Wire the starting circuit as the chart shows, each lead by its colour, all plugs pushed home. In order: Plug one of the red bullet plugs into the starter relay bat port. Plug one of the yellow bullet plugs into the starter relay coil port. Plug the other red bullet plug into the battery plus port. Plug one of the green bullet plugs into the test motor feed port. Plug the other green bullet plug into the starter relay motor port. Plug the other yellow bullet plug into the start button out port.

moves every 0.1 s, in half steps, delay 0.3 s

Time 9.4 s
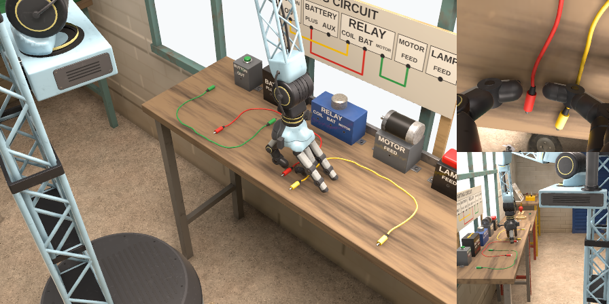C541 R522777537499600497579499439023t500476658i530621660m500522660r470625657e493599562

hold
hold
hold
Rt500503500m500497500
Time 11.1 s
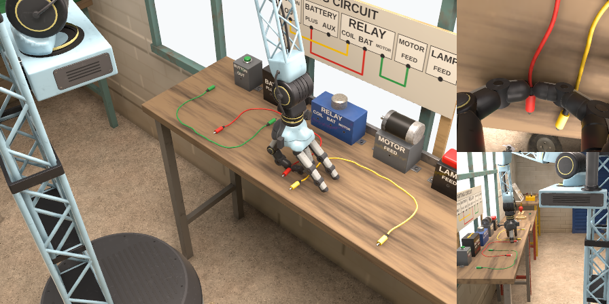C541 R522777538499600497579499439002t500485658i530624657m500509661r470625657e493599563

R500490500t500512493i500492506m500482488r500492506
R498470500i500492506m500482489r500492506
R500450500500494500500i500492505r500492505
R502438502500480500500t500513493i500492505m500481488r500492505
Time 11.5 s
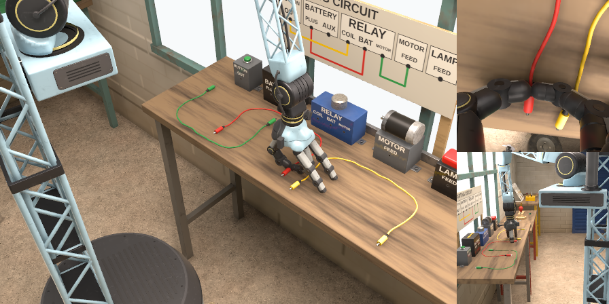C541 R522777538499600497579499439000t500486657i530618662m500507659r470617664e492598563

R502446504500460500500t500513492i500492505m500480487r500493504
R503470508500438500500t500514492i500492505m500479486r500492505
R503490508498422500500t500514491i500492505m500478485r500493504
R505498511498414498500i500492504r500494503
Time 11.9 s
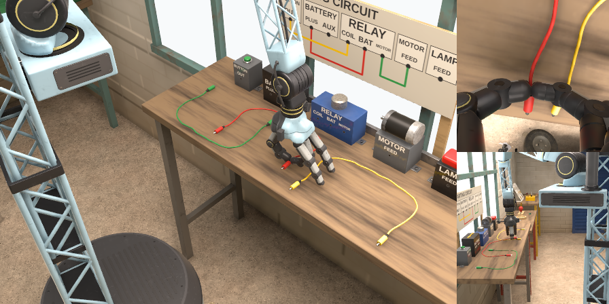C541 R522765538500600497587498451000t500486658i530606670m500507660r470606671e488588563

R505498511500412498500
R505500509502412498500t500515491r500497501
R505502509502414498500i500498501r500497501
R505500511502414498500
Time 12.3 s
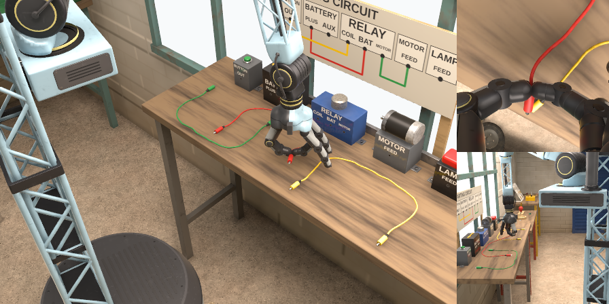C541 R523764540503600497600497500000t500487658i530598675m500507660r470599675e488585555

R505500511502414498500
R505500509502414498500
R505500509502414498500
R505500509502414498500
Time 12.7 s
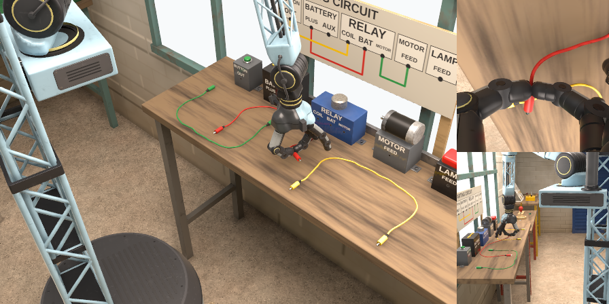C541 R524764542505600500580496560000t500487658i530595676m500508660r470595676e488584545

R503500510504414500500
R503500510504412500500e499506456
R505500509504412500500e500510460
R505500511502414500500e501512458
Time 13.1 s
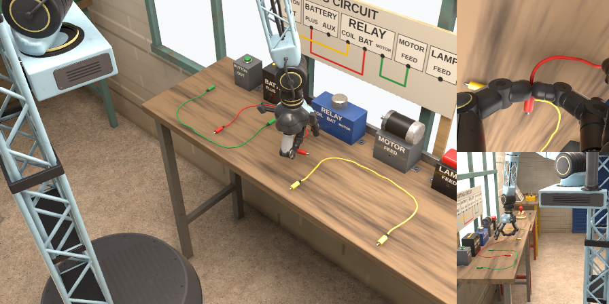C541 R525764544504600505529494595000t500487658i530595676m500508660r470595676e488585535

R511500513502418500500e500514460
R518504520502424500500
R529508529502438500500
R538512542502456500500
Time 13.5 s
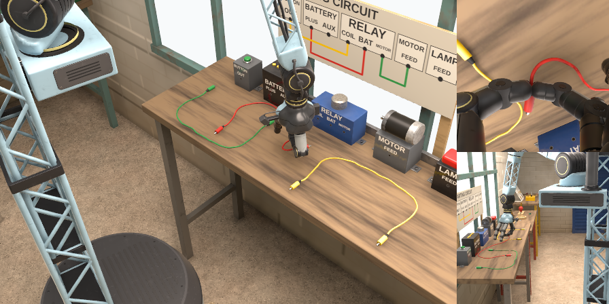C541 R526764547499600508460492591000t500487658i530595676m500508660r470595676e488587527

R546514543502472500500
R546514541500482500500
R540512539500488500500
R534510536500490500500
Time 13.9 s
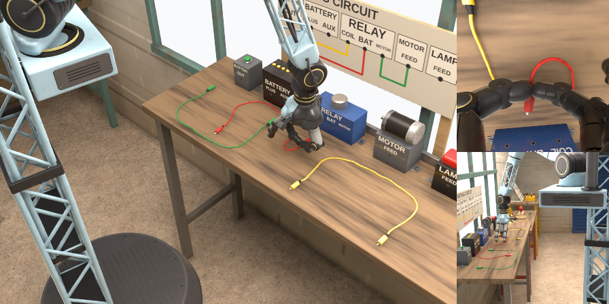C541 R532766553496600508432491573000t500487658i530595676m500508660r470595676e491594526

R525508525
R513504511500498498500
Ri500499500m500477484r500499500
hold
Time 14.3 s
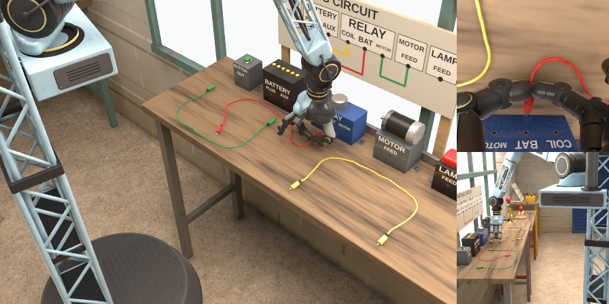C541 R540769561495600508426491566000t500487658i530595676m500508660r470595676e493600529

R500498500
R500500502500498500500
R502500502
R505500507
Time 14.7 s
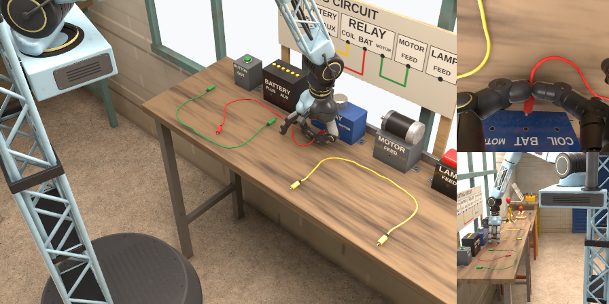C541 R541769562495600508426491566000t500487658i530594676m500508660r470594676e493600529

R513498511500498500500
R516500516
R516500518500498500500
R514500516
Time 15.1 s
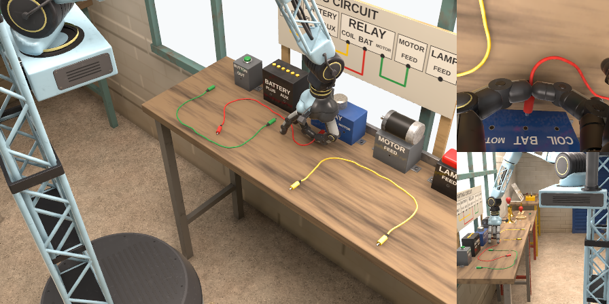C541 R542769562495600508425491566000t500487658i530594676m500508660r470594676e494600530

R513498511
R511500509
R509500507
R506500505
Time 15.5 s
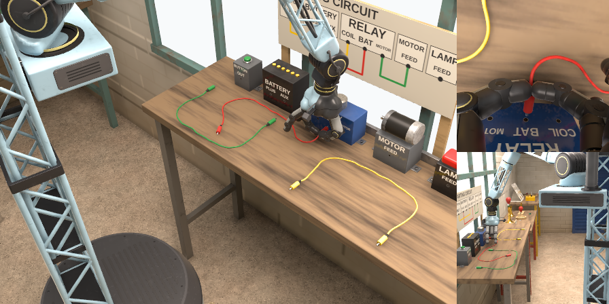C541 R545769566495600508424491565000t500487658i530594676m500508660r470594676e494602532

hold
hold
R504496504t500514491m500478485
R505494507t500512492m500480487
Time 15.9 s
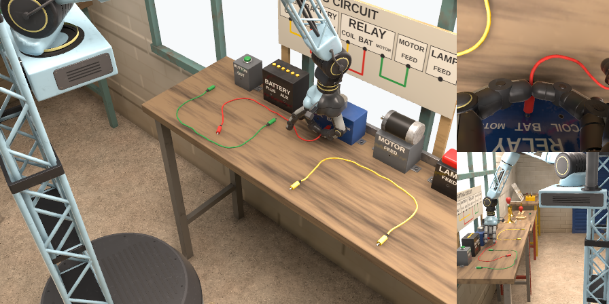C541 R547769567495600507424491565000t500487658i530594676m500508660r470594676e495603532

R507492509t500511493m500481488
R509492511m500483489
R513490511502498498500t500510494m500483490
R513490513m500484490
